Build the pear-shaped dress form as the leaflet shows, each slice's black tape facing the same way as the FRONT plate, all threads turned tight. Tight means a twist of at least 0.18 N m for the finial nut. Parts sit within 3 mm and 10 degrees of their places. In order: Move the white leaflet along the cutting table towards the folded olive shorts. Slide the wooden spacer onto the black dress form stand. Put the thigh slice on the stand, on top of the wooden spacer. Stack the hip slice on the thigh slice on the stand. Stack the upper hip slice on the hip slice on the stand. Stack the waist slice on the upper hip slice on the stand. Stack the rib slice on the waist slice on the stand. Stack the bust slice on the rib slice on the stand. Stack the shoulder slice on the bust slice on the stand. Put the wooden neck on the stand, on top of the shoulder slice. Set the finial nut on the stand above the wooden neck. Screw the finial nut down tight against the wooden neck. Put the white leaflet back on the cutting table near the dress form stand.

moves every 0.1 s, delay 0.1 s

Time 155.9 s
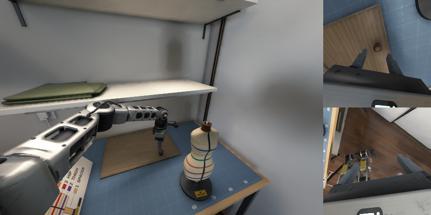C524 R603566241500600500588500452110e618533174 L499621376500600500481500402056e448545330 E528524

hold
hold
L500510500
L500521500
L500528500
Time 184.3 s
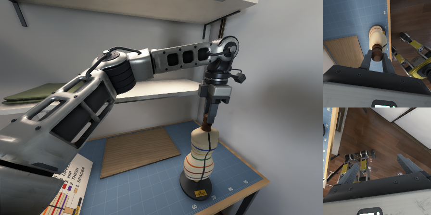C524 R603566241500600500588500452110e618533174 L541550333500600499488499401029e472509320 E528524

L502504501501536500500
L502504501501524500500
hold
hold
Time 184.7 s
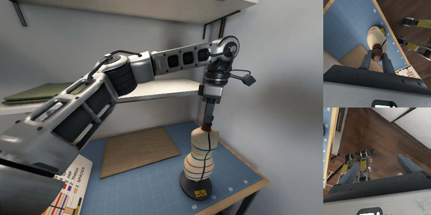C524 R603565241500600500588500452110e618533174 L541550333500600500450500413029e472511321 E528524

hold
L502504501500516500500
L502503501500532500500
L501504501500539500500e500502501
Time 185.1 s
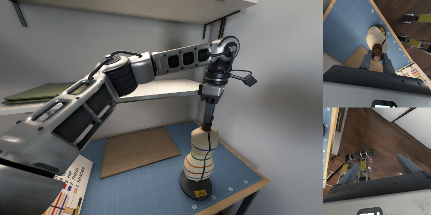C524 R603565241500600500588500452110e618533174 L541550333500600500438499422029e472511321 E528524

L501504501500536500500
L501504501500523500500
L502504501500510500500
hold
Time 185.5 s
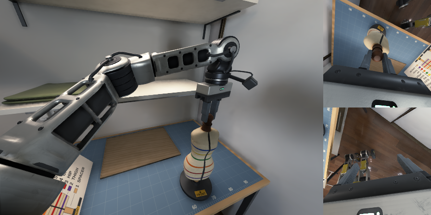C524 R603565241500600500588500452110e618533174 L541550333500600500412500453029e472512321 E528524

hold
L502503501500516500500
L502503501500532500500
L501503501500538500500
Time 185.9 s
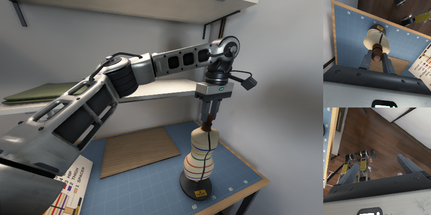C524 R603565241500600500588500452110e618533174 L541550333500600500406500467029e473512321 E528524

L501504501500536500500
L501504501500524500500
hold
hold
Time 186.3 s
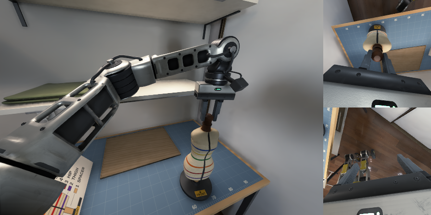C524 R603565241500600500588500452110e618533174 L541550333500600500400500507029e473514322 E528524

hold
L501503501500516500500
L502503501500532500500
L502503501500539500500
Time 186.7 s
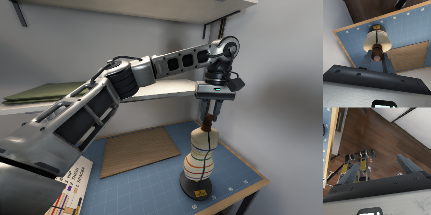C524 R603565241500600500588500452110e618533174 L541550333500600500402500522029e473514322 E528524

L501503501500537500500
L501504501500524500500
hold
hold
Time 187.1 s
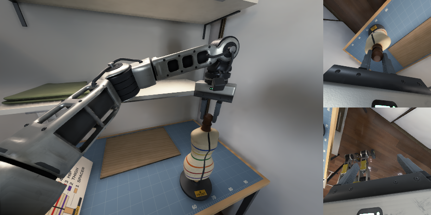C524 R603565241500600500588500452110e618533174 L541551333500600500419500559029e473515323 E528524

hold
L501503501500524500500
L501503501500543500500
L501503501500534500500
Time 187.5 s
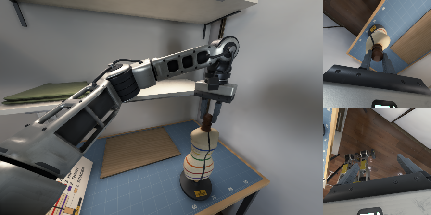C524 R603565241500600500588500452110e618533174 L541551333500600500434500575029e473516323 E528524

hold
hold
hold
L502503501500502500517
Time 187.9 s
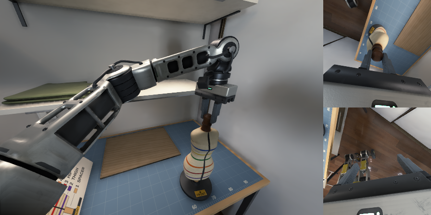C524 R603565241500600500588500452110e618533174 L541551333500600500449500586029e473517323 E528524

hold
hold
hold
L499500500500489500500
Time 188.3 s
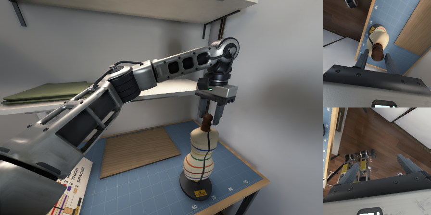C524 R603565241500600500588500452110e618533174 L542551333500600500451500587046e473517323 E528524

L499500500500469500500
L500500500500455500500e499493498
L500500500500450500500
L500500500500449500500
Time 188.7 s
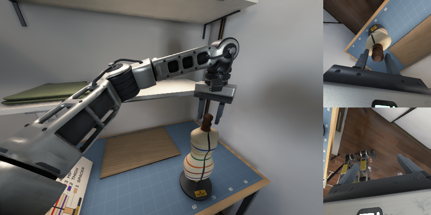C524 R603565241500600500588500452110e618533174 L541551333500600500416500554046e473516322 E528524

L500500501500449500500
L500500501500450500500
L500500500500450500500
L500500499500449500500
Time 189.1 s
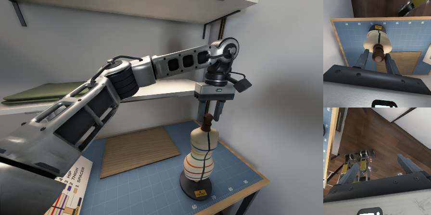C524 R603565241500600500588500452110e618533174 L541551333500600500402500483046e473514322 E528524

L500500500501449500500
L500500500501450500500e499492497
L500500500500450500500
L500500500500449499500
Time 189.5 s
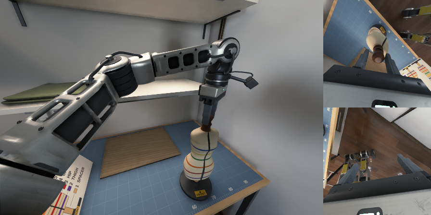C524 R603565241500600500588500452110e618533174 L541551333500600500440500420046e472511321 E528524

L500500500500449499500
L500499500500461500500
L500499500500481500500
L500499500500495500460
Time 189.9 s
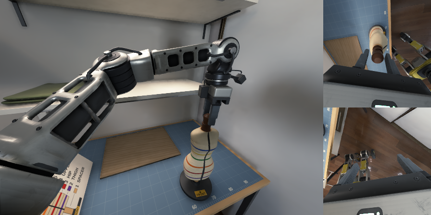C524 R603565241500600500588500452110e618533174 L541551333500600500498500400046e472509320 E528524

L499499501500500500460
L500500500500513500460
L500502501500535500490
L500503502500539500490
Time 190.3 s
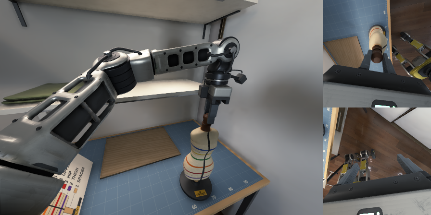C524 R603565241500600500588500452110e618533174 L541551333500600500486500401030e472509320 E528524

L500503502500522500490
L500503502500507500500
hold
hold
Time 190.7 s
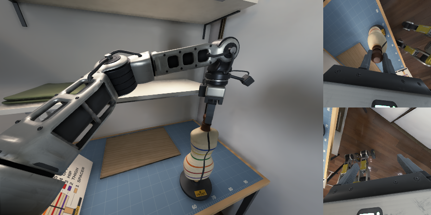C524 R603565241500600500588500452110e618533174 L541551333500600500460500408029e472511321 E528524

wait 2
L500503502500524500500
L500503502500543500500e500504502
L500503502500534500500
L502503501500515500500
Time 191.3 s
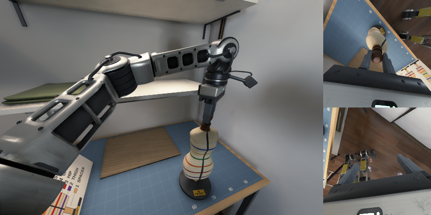C524 R603565241500600500588500452110e618533174 L541551333500600500430500428030e472512321 E528524

hold
hold
L501503501500517500500
L502503501500530500500
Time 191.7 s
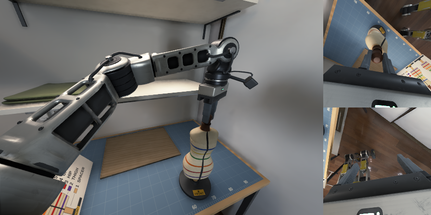C524 R603566241500600500588500452110e618533174 L541551333500600500425500434029e472512321 E528524

L502503501500524500500
hold
hold
hold
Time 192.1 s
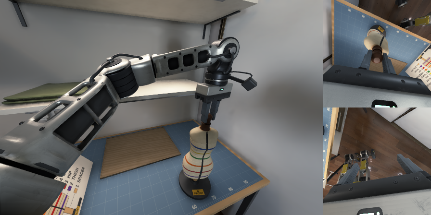C524 R603566241500600500588500452110e618533174 L541551333499600500411499455030e473513322 E528524

L502503501500502499538
hold
hold
hold
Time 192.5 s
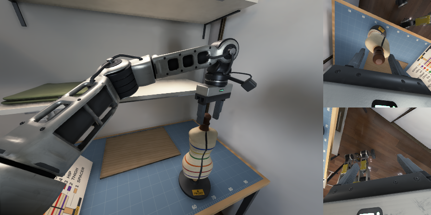C524 R603566241500600500588500452110e617533174 L541552333500600500410500456068e472513321 E528524

hold
hold
L500491500
L500481500
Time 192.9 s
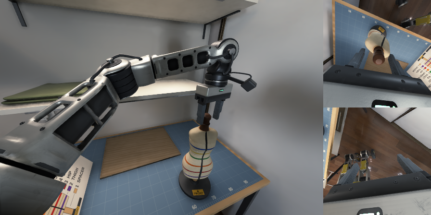C524 R603566241500600500588500452110e618533174 L541551333500600500410500456068e472513322 E528524

L500474499
L500472499e504481489
L500475500e505480488
L500481500e504486491
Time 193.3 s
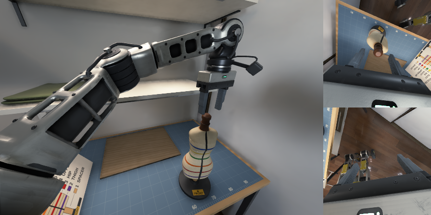C524 R603565241500600500588500452110e618533174 L541539333500600500410500456068e474506317 E528524

L500490500
hold
hold
hold
B496500500
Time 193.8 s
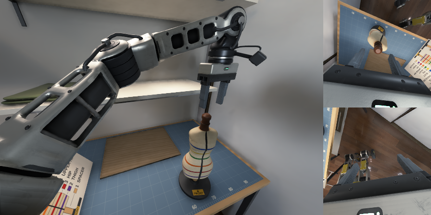C524 R603565241500600500588500452110e618533174 L541536333500600500410500456068e475504316 E528524

B485500500
B469500500
B455500500
B447500500
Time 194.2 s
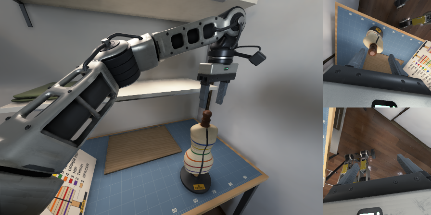C524 R603566241500600500588500452110e619533176 L541537333500600499410500456068e476504318 E528524

B448500500
B456500500
B470500500
B487500500
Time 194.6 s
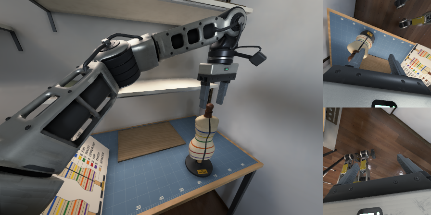C524 R603565241500600500588500452110e619533176 L541536333500600500410500456068e476504318 E528524

hold
L501502503
hold
hold
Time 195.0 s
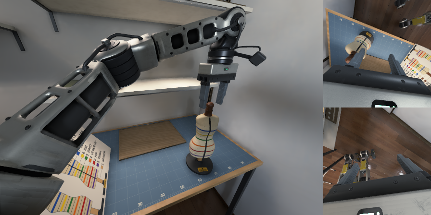C524 R603566241500600500588500452110e617533173 L541537333500600500410500456068e475504316 E528524

hold
hold
L493502500500495499487
L485505499499489499500
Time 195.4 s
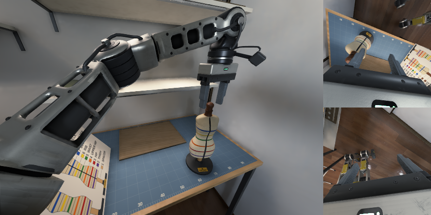C524 R603566241500600500588500452110e618533174 L541537333500600500410500456062e475504316 E528524

L478507498499485498500
L475509498499481498500
L469510498499477498500
L465511497498475497500
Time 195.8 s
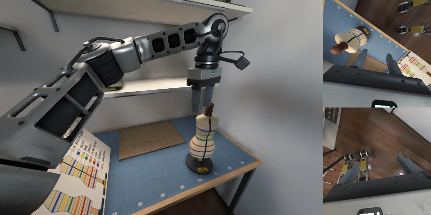C524 R603566241500600500588500452110e618533174 L531540332503600499424502435055e464505320 E528524

L462512496498474497500
L461512496499473497500
L460512496499472497500
L459511496499472498500e453505492
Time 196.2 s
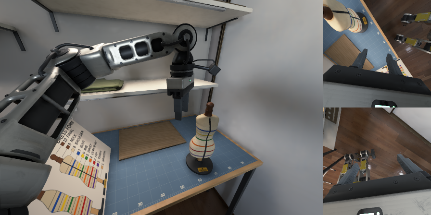C524 R603566241500600500588500452110e618533174 L515545331508600500455504411055e444507322 E528524

L458511495499472498500
L458511493500472498500
L456511493499473498500
L455510492499473498500
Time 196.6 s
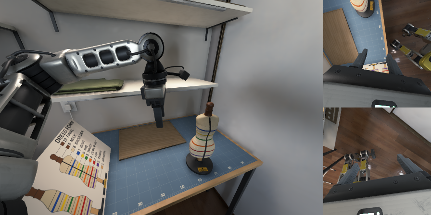C524 R603565241500600500588500452110e618533174 L497550329511599504495504400055e424511318 E528524

L453510490499472498500
L451509488498472499500
L450508486497474499500
L449507484496475498500
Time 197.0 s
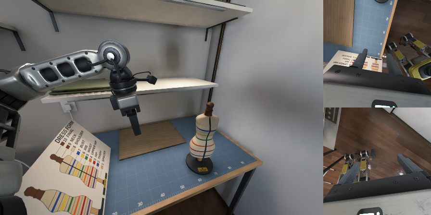C524 R603565241500600500588500452110e618533174 L476554324513599506536501407055e404520309 E528524

L449506483496476498500
L451505484496477499500
L460503488497481500500
L469502493498485500500
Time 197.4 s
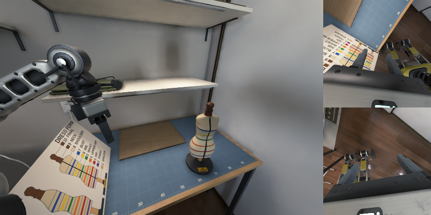C524 R603565241500600500588500452110e618533174 L456557317514599506566495425055e389535296 E528524

L474502496498488500500
L476502497498488500500
L474503498498487500500e490509478
L471503499498485501500e488502472
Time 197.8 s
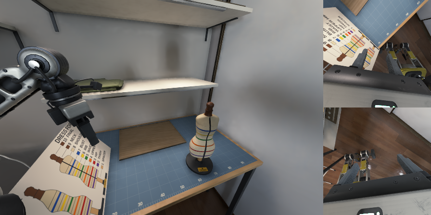C524 R603565241500600500588500452110e618533174 L444558316514599506579493439055e384544288 E528524

L469503499498484501500e489497469
L467503501499482501500e490499468
L461505505498478502500e492497469
L456506509497474503500e493493470
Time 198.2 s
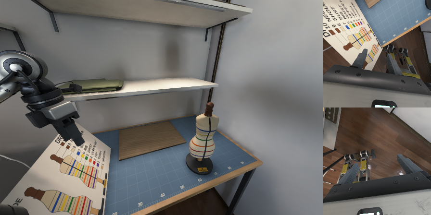C524 R603566241500600500588500452110e618533174 L428560316510599507594493466055e379545271 E528524

L455506513497473503500e495485474
Re500500500 L457507516497473503500e497479479
L459508516496474504500e499477486
L463509515496477504500e500478491
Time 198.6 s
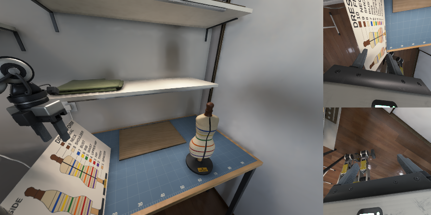C524 R603566241500600500588500452110e618533174 L411562322505600504600495501055e377539263 E528524

L469510513497480503500e501479493
L475511511498483502500e502479495
L483513508499488501500e502484496
L490511505499493500500
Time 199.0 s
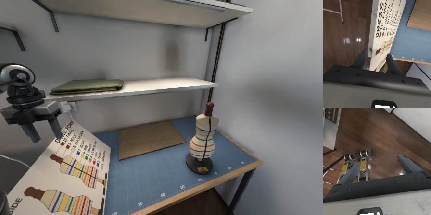C524 R603565241500600500588500452110e618533174 L399567327500600500596500529055e378530260 E528524

L495507501
L499502500
hold
hold
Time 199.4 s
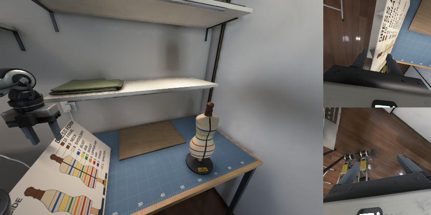C524 R603565241500600500588500452110e618533174 L397569328500600499595500533055e378528260 E528524

hold
L501509500
L502518500
L502523500
L501523500
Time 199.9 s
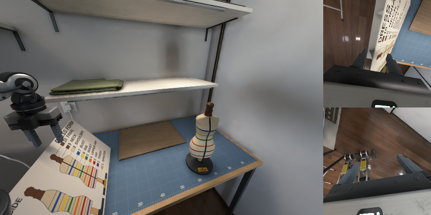C524 R603565241500600500588500452110e618533174 L398573328500600499595500532055e378528259 E528524

L501519500
L501514499
L500507499
hold
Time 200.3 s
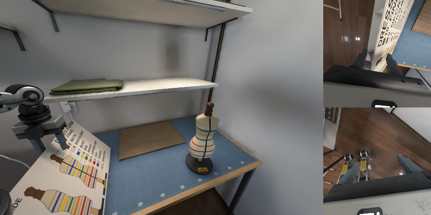C524 R603565241500600500588500452110e618533174 L398581327500600499595500532055e378528259 E528524

hold
L500500501500500500460
L500500501500500500460
L500500500500500500460
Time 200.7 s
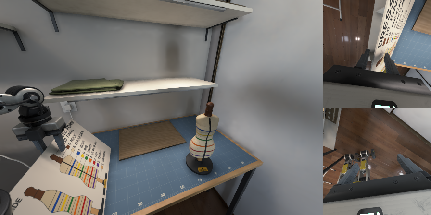C524 R603565241500600500588500452110e618533174 L398582328500600499595500532028e378528259 E528524

L500500500500500501481
hold
hold
hold
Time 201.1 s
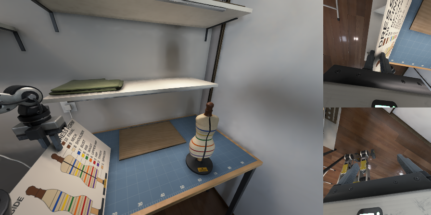C524 R603566241500600500588500452110e617533174 L399581328504600501595496532018e378528258 E528524

hold
L504498501
L513494504
L522491507
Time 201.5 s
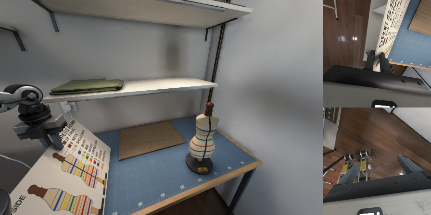C524 R603565241500600500588500452110e618533174 L401580329504600501595496532016e378528259 E528524

L528489510
L535489512e504508536
L540490514e506511541
L542493514e510511545
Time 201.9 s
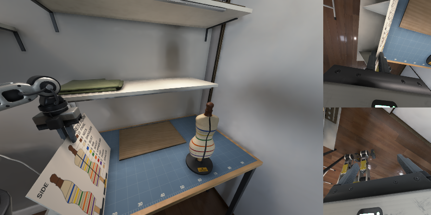C524 R603566241500600500588500452110e618533174 L415574333504600501595496532009e379530268 E528524

L539496513e512514544
L530492510
L524485508
L513480504
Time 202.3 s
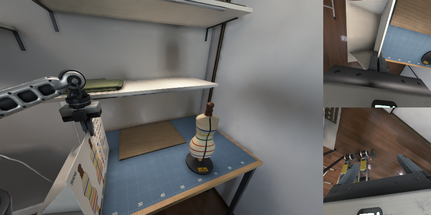C524 R603565241500600500588500452110e618533174 L430570338500600500595500532003e383535285 E528524

L505482502
L501489501
hold
hold
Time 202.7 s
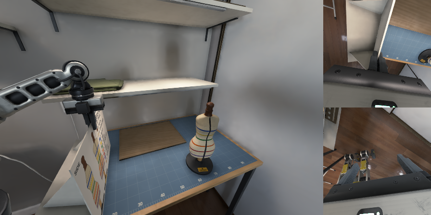C524 R603565241500600500588500452110e618533174 L432564339500600499595500532003e386537291 E528524

hold
hold
L509500495501505499500
L518500491503510497500
L526500488503514496500
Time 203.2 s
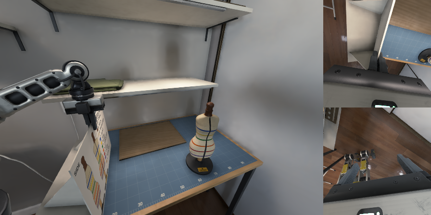C524 R603565241500600500588500452110e618533174 L434564339501600500595499530003e386537291 E528524

L533501485503517495500
L541502482503521494500
L545501480503523494500
L548500479502525496500
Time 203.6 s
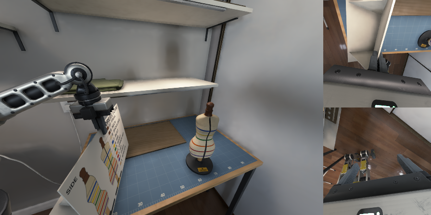C524 R603565241500600500588500452110e618533174 L447565332509600504599491505003e387537292 E528524

L549499479501526497500
L548498481500526500500
L545498482500526502500e540508542
L539499485500527504500e538503536
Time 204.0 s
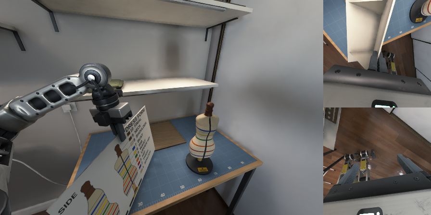C524 R603565241500600500588500452110e618533174 L468565323514599501594487467003e397542306 E528524

L530499487501527504500e534497527
L523500488501526504500e525492519
Re500499500 L518500489501526504500e519487512
L514501490502525503500e514484508
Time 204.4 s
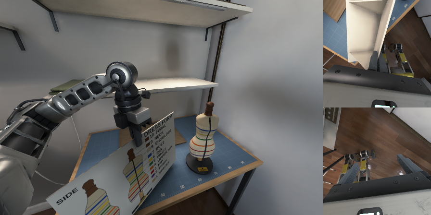C524 R603565241500600500588500452110e618533174 L481565317507600498574493433003e412541319 E528524

L511502491502523503500e511486506
L508501492502520503500e510488505
L506501494501517503500e508490504
L504501496501513502500e504492502
